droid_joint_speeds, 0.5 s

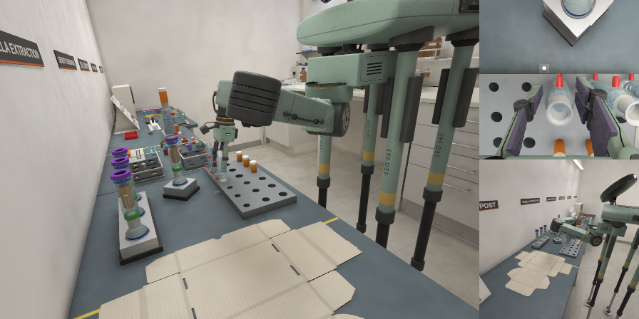R joints -30 107 80 137 83 88 -108, 516 -211 870, 21 0 -98, 0 -100 0, 50. Torso joints 608. Base. Camera 758 586 1200, -34 -87 -36, -91 40 -8

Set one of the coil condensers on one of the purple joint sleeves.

[0.00, 0.00, 0.00, 0.00, 0.00, 0.00, 0.00, 0.76, 0.000, 0.000, 0.000, 0.000]
